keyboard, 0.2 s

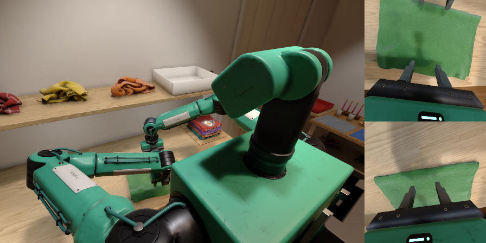R -113 694 746, 5 99 -11, 93 0 37, 50. L -55 694 603, -12 94 33, 93 -1 36, 50. Base. Camera 757, 3 51 86, 100 -7 0

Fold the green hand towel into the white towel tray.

R> f10 w1 q1 L> f9 w2
